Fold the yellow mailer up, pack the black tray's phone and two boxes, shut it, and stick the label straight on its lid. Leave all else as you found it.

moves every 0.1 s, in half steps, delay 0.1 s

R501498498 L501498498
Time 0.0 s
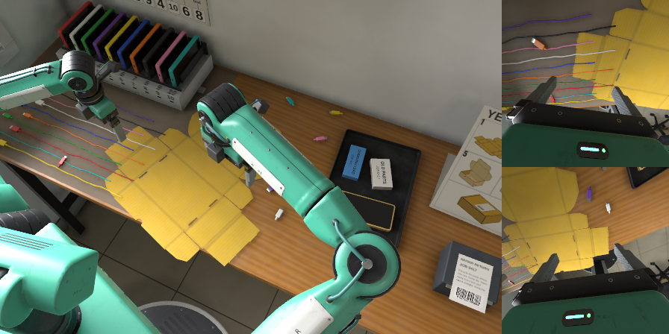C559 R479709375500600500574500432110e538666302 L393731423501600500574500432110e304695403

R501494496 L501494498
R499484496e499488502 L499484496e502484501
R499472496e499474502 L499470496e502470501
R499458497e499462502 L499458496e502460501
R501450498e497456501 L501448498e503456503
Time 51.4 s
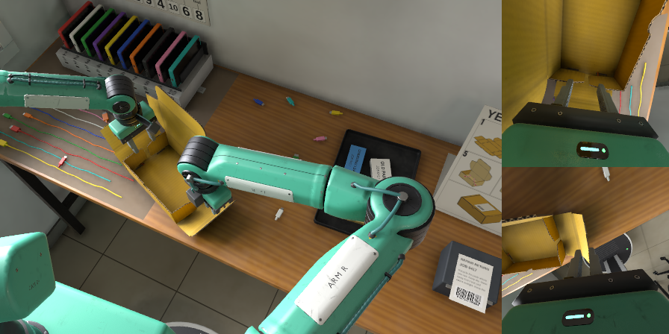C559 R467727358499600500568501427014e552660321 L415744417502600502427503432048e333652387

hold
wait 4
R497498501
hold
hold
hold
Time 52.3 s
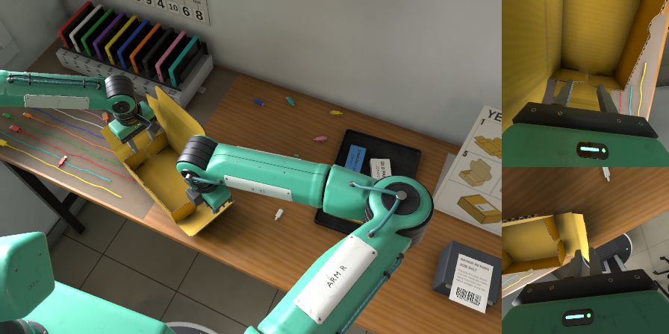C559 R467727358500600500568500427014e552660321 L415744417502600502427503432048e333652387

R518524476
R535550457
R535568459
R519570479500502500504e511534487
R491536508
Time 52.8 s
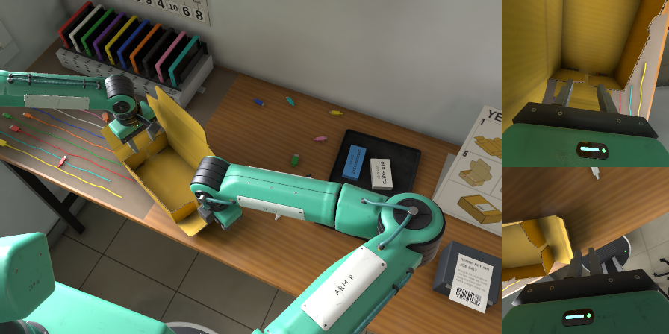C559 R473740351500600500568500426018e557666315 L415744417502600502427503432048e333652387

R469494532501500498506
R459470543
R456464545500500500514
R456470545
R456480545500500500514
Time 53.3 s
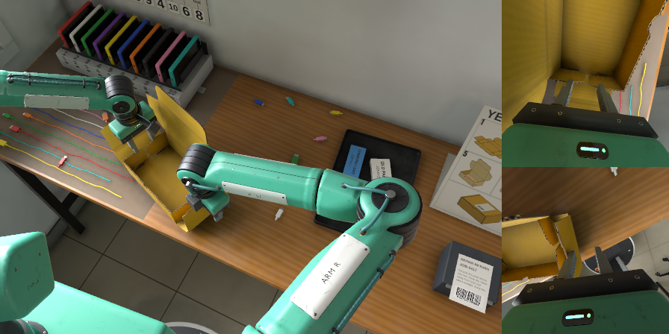C559 R464736361500600500568500426038e550665323 L415744417502600502427503432048e333652387

R455490546
R458500545500500500508
R462514540
R465522535502500501503
R474528527
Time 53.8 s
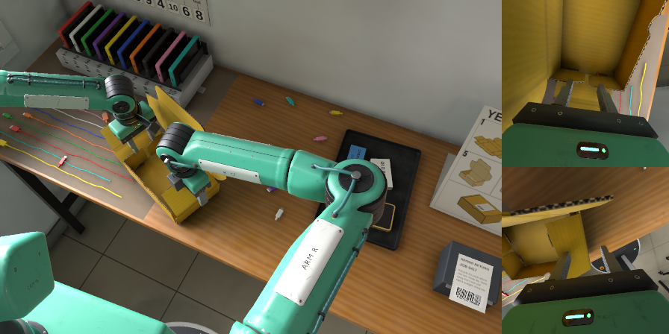C559 R453736373500600500568500426062e537665333 L415744417502600502427503432048e333652387

R483530520
R492530512506500494500
R495530509513500485492
R497530510520500477500
R499532510523500474491
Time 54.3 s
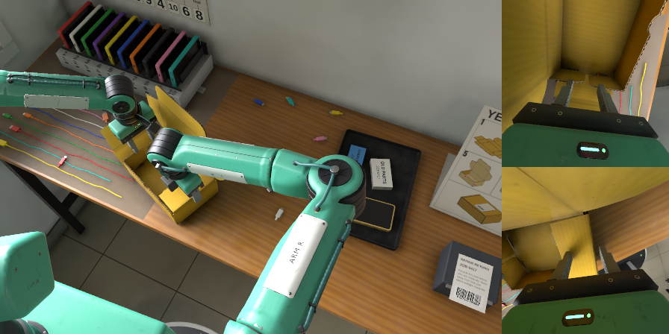C559 R449745378510599509568500427054e528668338 L415744417502600502427503432048e333652387

R503530509526500473500
R506528506526500473490
R508524502526500473500e456492519
R508522501525500475490e454492519
R511516497522500478489e462498513 Le506502502
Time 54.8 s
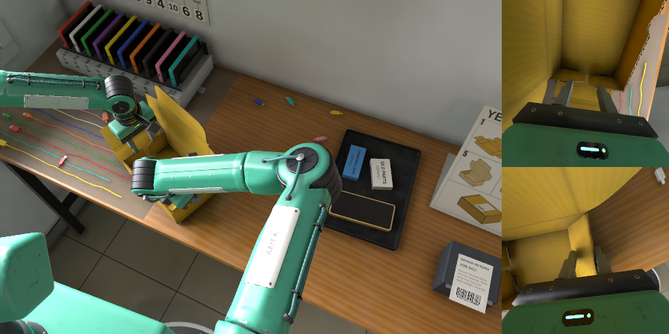C559 R451751379532590530568500427029e519666343 L415744417502600502427503432047e333652387

R512512495517500480490
R515506492513500485490
R513506492510502489490
R513502492504502493491
R511498491499502496492
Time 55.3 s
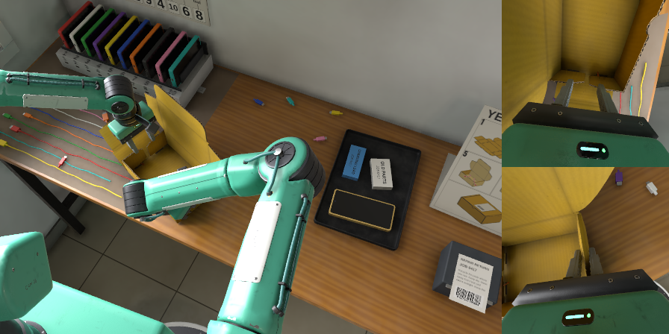C559 R453753378543580542568501427014e511665345 L415744417503600502427504432047e333652387

R509496492498502499493
R506494494498502499494
R506496496498502499494
R506498496499502497495
R505498497
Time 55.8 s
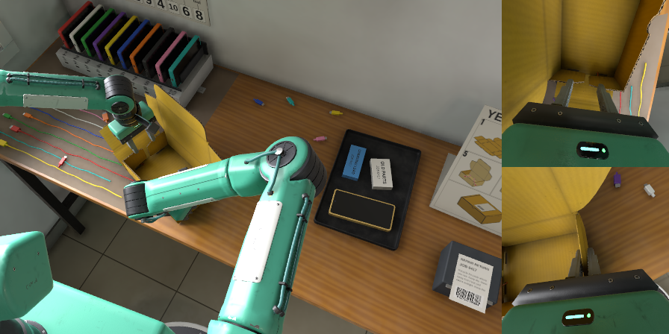C559 R453753378543580542569501427010e512665345 L415744417503600502427504432048e333652387

hold
hold
hold
hold
hold
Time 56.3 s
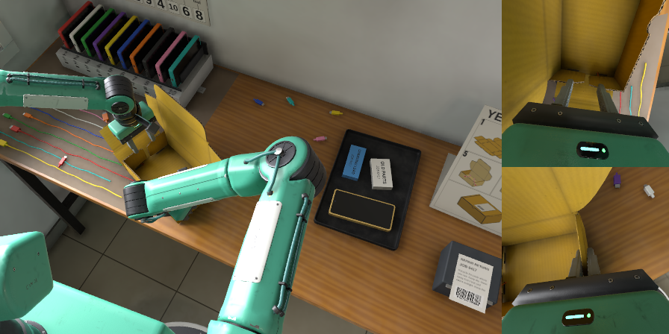C559 R453753378544580542569500428009e512665345 L415744417503600502427504432048e333652387

hold
hold
R505500497500504500507
R505504497
R505516497
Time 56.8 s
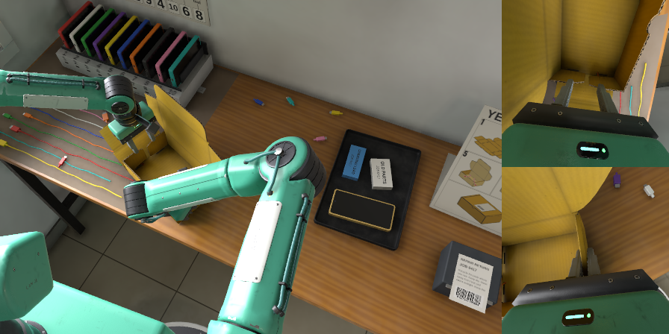C559 R454753377544580542569500427009e511665345 L415744417503600502427504432048e333652387

R504526499
R503538499
R503544497
R503540497
R504540499
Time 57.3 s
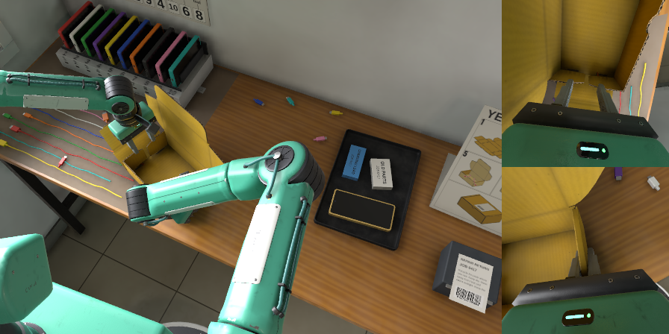C559 R453757377543580541568501427010e511668345 L415744417503600503427504432048e334652387

R506536500
hold
R508534502
hold
hold
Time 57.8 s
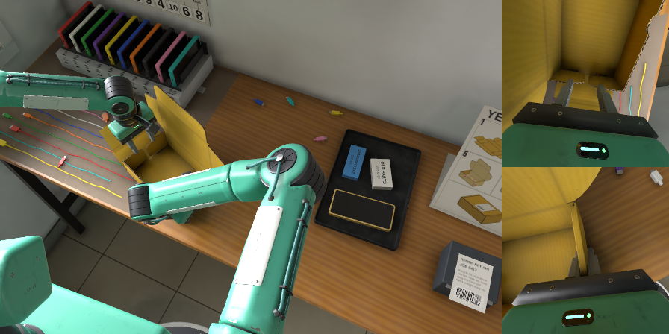C559 R453759377541582539568501427010e512669345 L415744417502600503427504432047e334652387

hold
hold
R508518502
R508508502 L499508497498500499505
R508504502 L497490497
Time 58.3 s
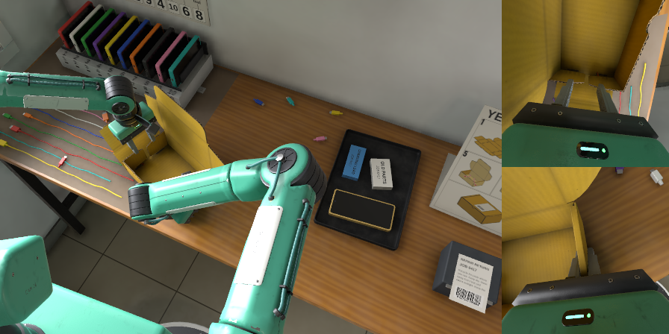C559 R453759377541582539568500427010e512669345 L415744417503600502427504432050e333652387

L496472499499498502500
L498450499500484500497
L500440500500468500485
L499446504500446500500e500468494
L496458505499430502485e506470496
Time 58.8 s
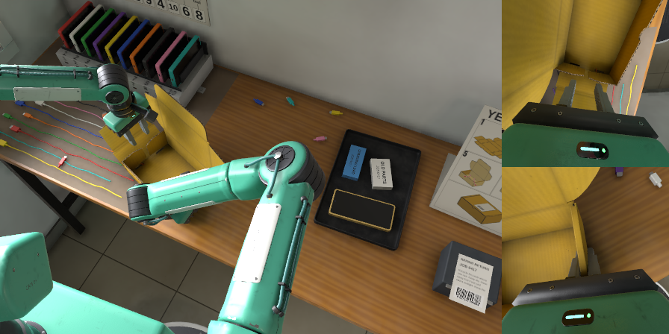C559 R453758377542581540568500427010e511669345 L414734417502600502439503421037e331648386

L496464507497422501500e503478497
L495466509497418501493e501480496
L486470518497416501500e499488497
L476478528498416499500e493490496
L462486540498416499500e489494494
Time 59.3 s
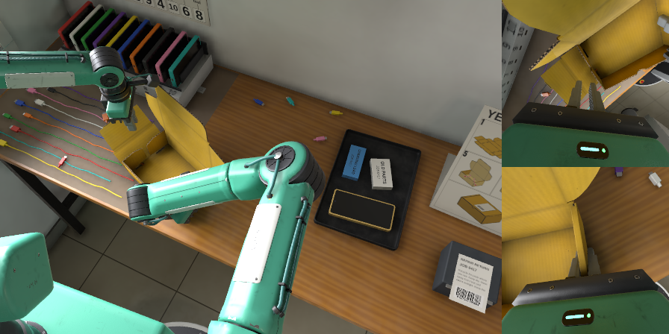C559 R453758377542581540568500427010e511669345 L411725421501600501510501400015e331642384

L452490550499418502500e487498494
L457494549499430502500e490502497
L467496538500446500500e492502498
L481498519500470500500
hold
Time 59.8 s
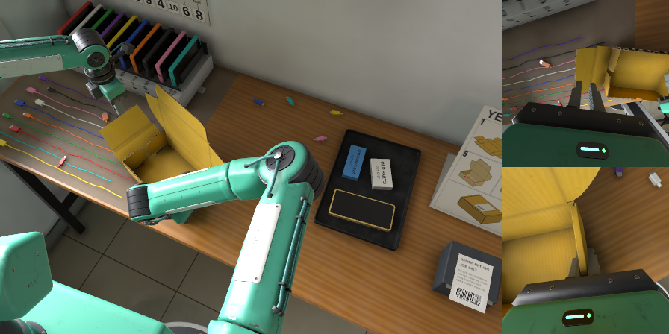C559 R453758377542581540568500427010e512669345 L400723433501600500568499426015e327641383

hold
L503500499
hold
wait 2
L474528521500498500500
L450560543499496502500
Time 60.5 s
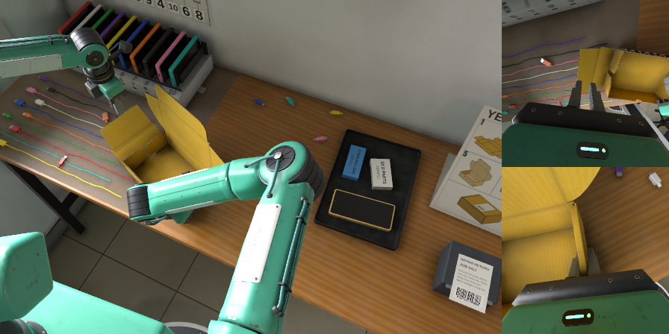C559 R453758377542581540568500427010e511669345 L400724433500600500568500426015e327641383

L451586541499496502500e503548511
L474586523502498501503e503548509
L508544488
L536494459500500500506
L551466447500500500500
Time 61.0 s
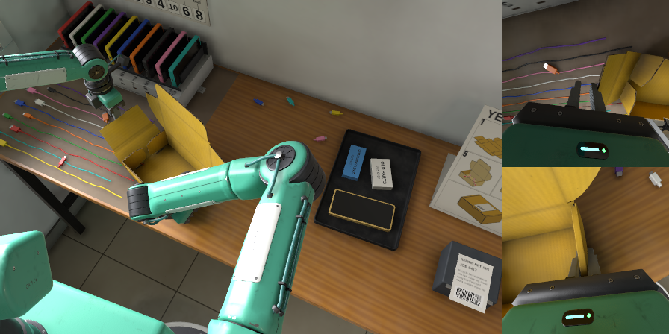C559 R453758377542582539568500427010e512669345 L394740438500600500569500428023e326651384

L554466444500500500514
L550470449
L548478450500500500514e522482505
L548490450e527484507
L545504452500500500508
